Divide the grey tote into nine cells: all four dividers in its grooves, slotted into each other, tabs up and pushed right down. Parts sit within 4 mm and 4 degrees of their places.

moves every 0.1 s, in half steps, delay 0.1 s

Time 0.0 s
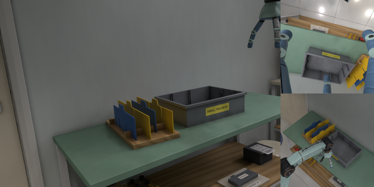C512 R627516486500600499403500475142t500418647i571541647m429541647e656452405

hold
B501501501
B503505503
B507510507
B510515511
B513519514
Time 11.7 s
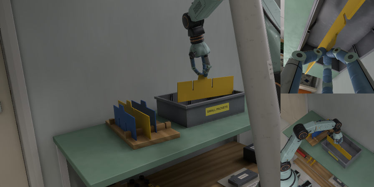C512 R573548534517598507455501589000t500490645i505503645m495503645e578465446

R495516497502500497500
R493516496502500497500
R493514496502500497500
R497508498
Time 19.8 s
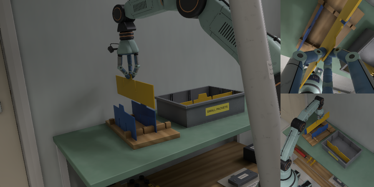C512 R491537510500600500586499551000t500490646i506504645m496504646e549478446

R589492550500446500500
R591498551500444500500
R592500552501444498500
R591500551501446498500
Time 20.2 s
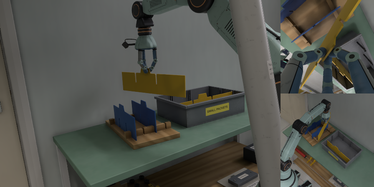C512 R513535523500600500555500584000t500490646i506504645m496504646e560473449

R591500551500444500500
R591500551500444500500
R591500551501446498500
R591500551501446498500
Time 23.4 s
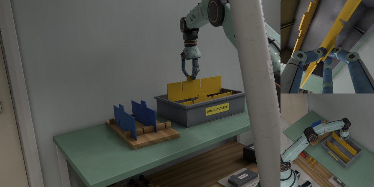C512 R562553551501600499456501590000t500490646i506504645m496504646e577483466

hold
hold
R498518499
R498538499501500498500
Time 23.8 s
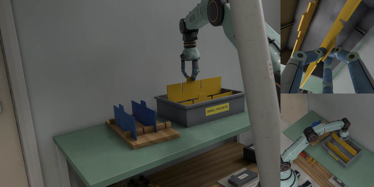C512 R562554551502600500456501590000t500490646i506504645m496504646e577483466

R500546500
R500546500
R500546500
R500542500
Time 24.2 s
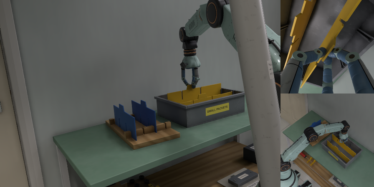C512 R562566551503600500456501590000t500490646i506504645m496504646e576485467

R500532500
R500522500
R500516500
R500514500
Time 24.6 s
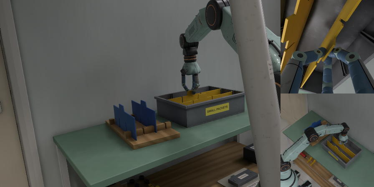C512 R562571551503600500456501590000t500490646i506504645m496504646e576486468

R500508500
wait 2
R500502500t500514492i484490488m517490487
R500500500t500501500i499500500m501500500
Rt500498500i502501500m498501500
Rt500496500i503502500m497502500
Rt500490499i509504500m489505499
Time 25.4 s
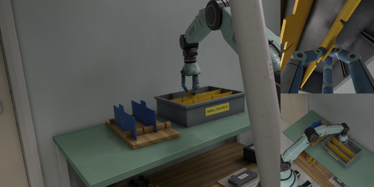C512 R562572551503600500456501590004t500488647i507506645m494506646e576487468

R500496500t500485500i511506501m487506500
R500472500t500490500i511505501
R498446499501502503500t500496500m493503501
R491428492501508503500
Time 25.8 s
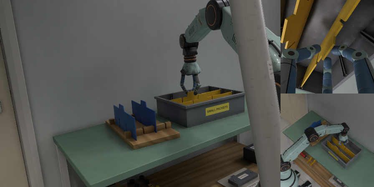C512 R562568551502600500456501590029t500475646i518511646m482511646e576485467

R478424482501518503500t500501500
R449446465499536502500
R426474449499554502500
R410490440499564502500
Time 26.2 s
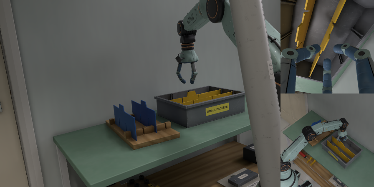C512 R556555547501600500470500595031t500476646i520511646m480512646e575480462

R409496437499566502500
R409500437499566502500
R411500438499566502500
R411500438499566502500
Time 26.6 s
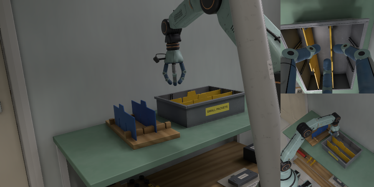C512 R534554531501600500525500597031t500476646i520512646m480512646e566473452

R411502438499566502500
R408500439499566502500
R412500441499564502500
R415502440499564502500
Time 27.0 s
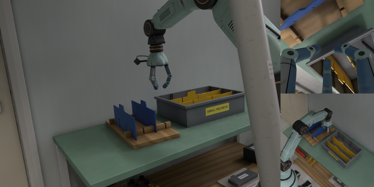C512 R514554518501600500568500573031t500476646i520511646m480512646e560471446

R423506445499558502500
R443518462499542502500
R468528479499524502500
R489520491499510502500
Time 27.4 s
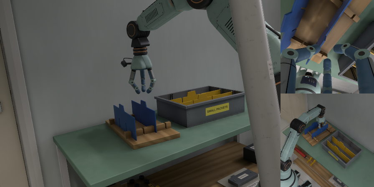C512 R501556508501600500589500545031t500476646i520511646m480512646e556472444

hold
R500500500
hold
R502502501t500504500i497498500m504498500
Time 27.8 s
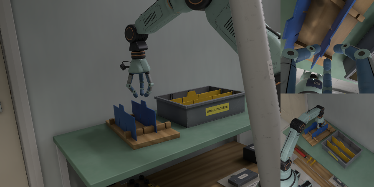C512 R499559507500600499591500541031t500476646i520511646m480512646e555473444

R501514503
R499526502m504498500
R499532502t500504500i497498500m504497500
R500532500501498498500i497498500m504497500
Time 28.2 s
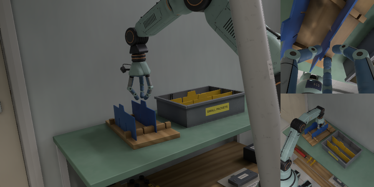C512 R499563507500600499591501541022t500480646i517510646m484509647e554474445

R502524501t500504501i497498501m504497500
R500514500t500504501i497498501m505498500
R500506500t500504500i496498500m505498500
R500502500t500506500i495498500m505498500
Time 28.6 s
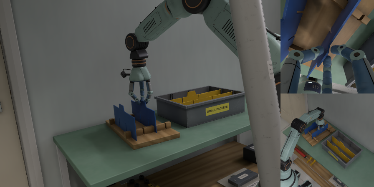C512 R499567507501600500591500542014t500485647i514508647m489507647e553475446

Rt500506500i495497500m505497500
Rt500505500i495498500m505497500
Rt500500499i497498499m500499499
Rt500511494i487492492m513491491
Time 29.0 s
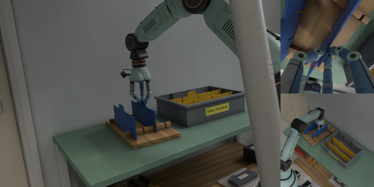C512 R499567507501600500591500542005t500488648i509506647m493506648e553475446

Rt500522486i476485481m524484479
Rt500529480i470482472m531480470
Ri472482474m529481472
Ri471482473
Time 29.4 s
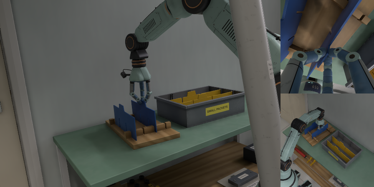C512 R499567507501600500591500542000t500491646i506505645m495504645e553475446

Rt500526482m529481472
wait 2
R500494500
R500472500
R500444500
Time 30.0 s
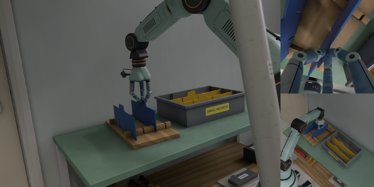C512 R499565507501600500591500542000t500491646i506505645m495504645e554474445

R500420500
R501408498
R503402502
R512408507
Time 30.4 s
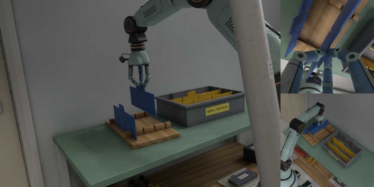C512 R499548507500600500591500542000t500491646i506505645m495504645e556471443

R541432524
R572466540498500499500
R591486551498498499500
R596496554
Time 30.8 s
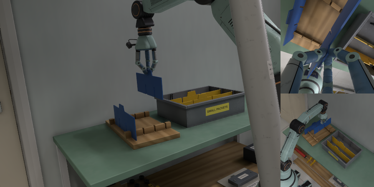C512 R511535514500600499591500542000t500491646i506505645m495504645e560469443

R596500554499498497500
R596500554499496497500
R597500555
R597502553499498497500
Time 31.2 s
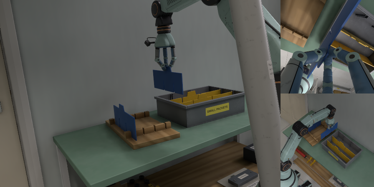C512 R535535528501600498590500544000t500491646i506505645m495504645e569469449

R589506550499498497500
R577512546
R548526528
R518536508
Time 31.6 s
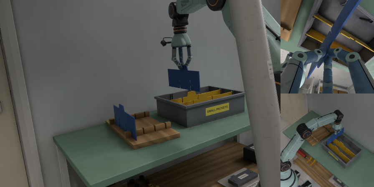C512 R550537537501600498589500545000t500491646i506505645m495504645e573472454

R503526499
R500506500500498500500
hold
R500500500
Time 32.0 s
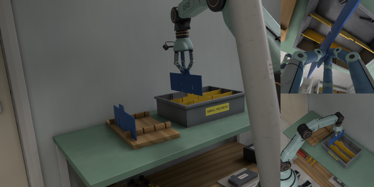C512 R551541537501600497589500546000t500491646i506505645m495504645e574473455

hold
R499506502498500499500
R498512503496502500500
R498514503
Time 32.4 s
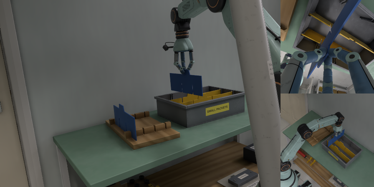C512 R551543537502600496589500546000t500491646i506505645m495504645e574473455

R498512503497500501500
R500512500
R500514500
R500512500
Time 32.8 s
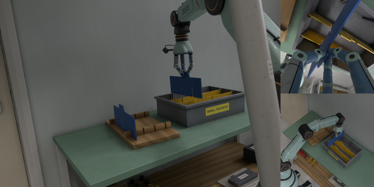C512 R551546537502600494589501545000t500491646i506505645m495504645e573475457

R499508502
R498506503
R497506505
R497506505
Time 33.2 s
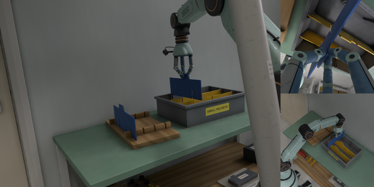C512 R551548538502600495589501545000t500491646i506505645m495504645e573476458

R499508502
R500510500
R501510498
R502512497502500501500
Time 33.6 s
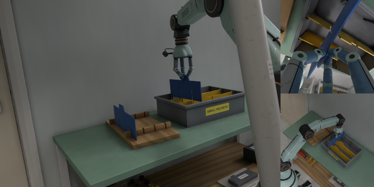C512 R551550538502600494589501545000t500491646i506505645m495504645e573476458

R504514493505500503500
R505514491505500503500
R504514493505500503500
R502508497
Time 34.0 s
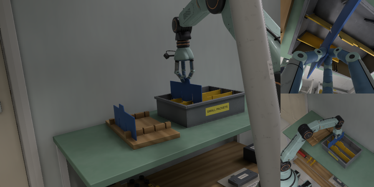C512 R551553537500600497589501545000t500491646i506505645m495504645e573474456

hold
hold
hold
R500520500
R500540500
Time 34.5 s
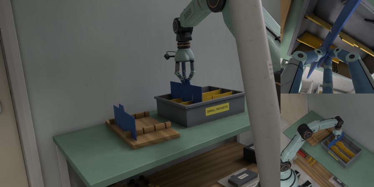C512 R551553537499600499589501545000t500491646i506505645m495504645e574473455

R499546502
R499544502
R500544500
R501544498
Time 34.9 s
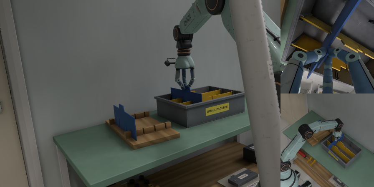C512 R551563537499600498589501545000t500491646i506505645m495504645e573475457

R500532500
R500522500
R500518500
R500514500
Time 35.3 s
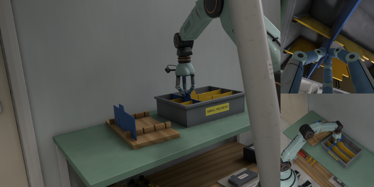C512 R551570537499600498589501545000t500491646i506505645m495504645e573477459

R500508500
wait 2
R500504500t500514492i484490489m517489488
R500500500t500499500i499500500m501500500
Rt500498500i502501500m498501500
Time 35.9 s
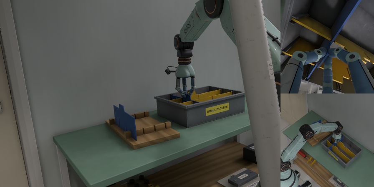C512 R551572537499600499589501545000t500490646i506505645m495505645e573477459

Rt500496500i503502500m497502500
Rt500490500i509504500m490505500
R500496500t500485500i511506501m487506501
R500474500t500490500i511505501m488505501
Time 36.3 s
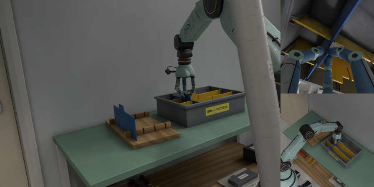C512 R551571537499600498589501545018t500480646i513509646m487509646e573477459

R498448499t500496500
R489432491503500499500
R472428484
R447450468501502498500m499500500
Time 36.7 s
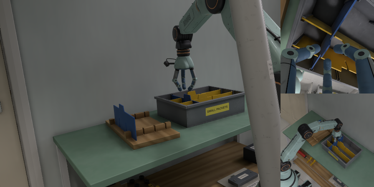C512 R550560536499600500589501545031t500475646i520512646m480512647e573474456

R424476455
R414490449
R412498448
R410500447499502502500
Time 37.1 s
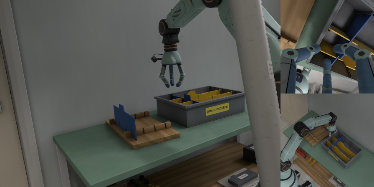C512 R531555524501600500590499544032t500476646i520512646m479512647e567470448

R410500447
R410500447497502501500
R409502446
R409502449500502500500
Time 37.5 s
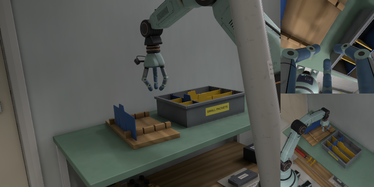C512 R511555512501600499590500543032t500476646i520512646m479512647e560470444

R410500447
R410500447499502502500
R412500448
R414502449
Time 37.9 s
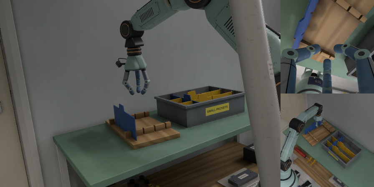C512 R491555501501600500591499542032t500476646i520512646m479512647e552473442

R423506454
R445518467499502502500
R471526483
R490520494
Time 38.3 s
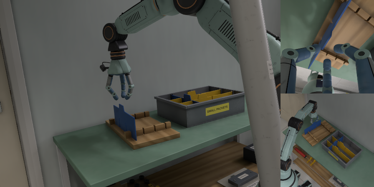C512 R479558493501600500591500541032t500476646i520512646m479512647e545476441

hold
hold
R500500500
R500502500t500504500i496498500m504498500
R501514498
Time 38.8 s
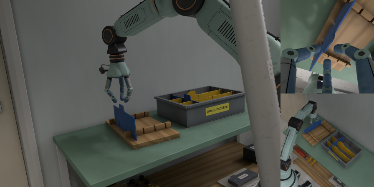C512 R478559493500600499591500541031t500476646i520512646m479512647e545477441

R503526499t500504500i496498500m504497500
R503530499t500504500i496497500m505497500
R503530499t500504500i496497500m505497500
R500524500t500504500i496497500m505498500
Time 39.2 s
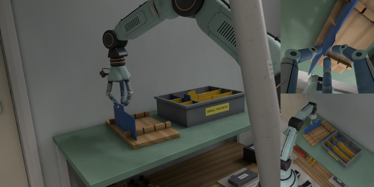C512 R479564493500600499591500541022t500480646i516510646m484509647e545477441

R500514500t500504500i496498500m505497500
R500506500t500504500i496498500m505497500
Rt500504500i496498500m505497500
R500500500t500504500i496497500m505497499
